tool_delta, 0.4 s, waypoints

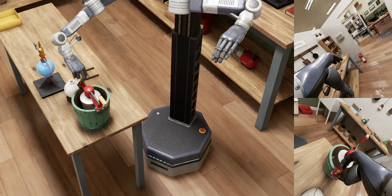R -392 1366 1540, -1 100 1, 72 1 -69, 18, tips 16 31 124, 23 63 125, 7 64 125, -10 40 66, -22 39 59. L 274 967 1198, -30 88 -36, 56 47 69, 96, tips 15 12 123, 21 -106 124, 4 -106 125, -13 -107 122, -28 -104 102. Base. Camera 1606, -2 71 71, 100 2 0

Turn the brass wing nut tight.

R500501520499500497499t500500500m500500500r500500500l500500500 L499500500 B500500500
